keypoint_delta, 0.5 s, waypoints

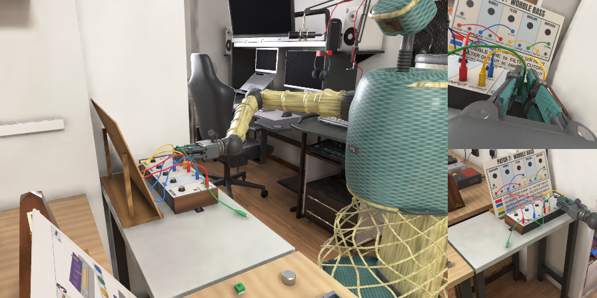R -167 388 1125, -87 -1 -49, -49 -1 87, 10. Base. Camera 471, 0 31 95, 100 1 0

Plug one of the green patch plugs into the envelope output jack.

R499502500499502503503503495 B500500500
